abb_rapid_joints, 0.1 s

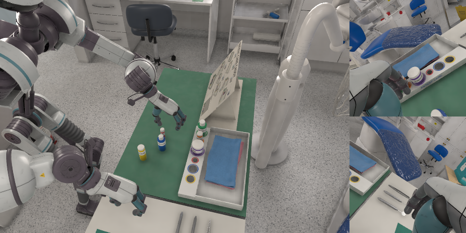R joints 64 100 -51 130 59 -52 55, 538 -476 214, -1 0 -100, 99 -14 -1, 45, tips 21 25 153, 30 91 154, 6 91 155. L joints 65 21 -55 123 17 -103 56, 607 -57 134, 2 0 -100, -99 13 -2, 63, tips 21 -16 153, 30 -100 155, 5 -99 154. Torso joints 475. Base. Camera 768 -817 999, -12 68 -73, 99 12 -4
T_ROB_R: MoveAbsJ [63.6,99.9,-50.9,130.5,58.9,-52.3,54.9], vmax, fine, tool0;
T_ROB_R: g_MoveTo 45.3;
T_ROB_R: Set_thumb [20.9,25.1,153.4];
T_ROB_R: Set_index [29.7,90.9,154.5];
T_ROB_R: Set_middle [5.6,90.6,154.7];
T_ROB_L: MoveAbsJ [64.7,20.9,-55.5,122.8,17.5,-102.6,56.1], vmax, fine, tool0;
T_ROB_L: g_MoveTo 62.6;
T_ROB_L: Set_thumb [21.3,-16.5,152.9];
T_ROB_L: Set_index [30.3,-99.7,154.7];
T_ROB_L: Set_middle [5.4,-99.4,154.4];
Set_torso [474.6];
Set_base [0.0,0.0,0.0];

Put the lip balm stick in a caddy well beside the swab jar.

T_ROB_R: MoveAbsJ [63.6,99.8,-50.9,130.5,58.9,-52.4,54.9], vmax, fine, tool0;
T_ROB_R: g_MoveTo 45.5;
T_ROB_R: Set_thumb [21.0,24.9,153.4];
T_ROB_R: Set_index [29.6,90.5,155.2];
T_ROB_L: MoveAbsJ [61.5,23.3,-56.5,126.6,16.0,-103.0,57.2], vmax, fine, tool0;
T_ROB_L: Set_thumb [21.3,-16.6,152.9];
T_ROB_L: Set_index [30.3,-100.2,154.7];
Set_base [-0.1,-0.1,0.0];
